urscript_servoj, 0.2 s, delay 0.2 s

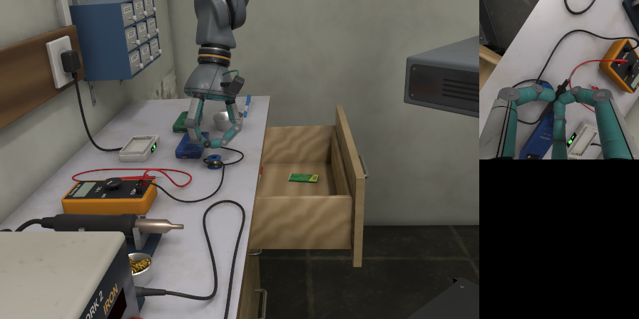R joints -42 59 93 39 33 -62, 426 445 229, -14 35 -93, 62 76 19, 3, tips 0 -15 132, 7 4 131, -5 4 131. Torso joints 541. Camera -267 898 552, 73 -56 -39, -63 -77 -7
servoj([-0.7263, 1.0308, 1.6195, 0.6820, 0.5807, -1.0835])
rq_move(249)
set_thumb([0.000, -0.015, 0.132])
set_index([0.007, 0.004, 0.131])
set_middle([-0.005, 0.004, 0.131])
set_torso([0.541])

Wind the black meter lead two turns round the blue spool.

servoj([-0.7378, 1.0390, 1.6330, 0.7601, 0.6386, -1.4991])
rq_move(255)
set_thumb([0.000, -0.005, 0.126])
set_index([-0.004, -0.003, 0.122])
set_middle([0.006, -0.003, 0.121])
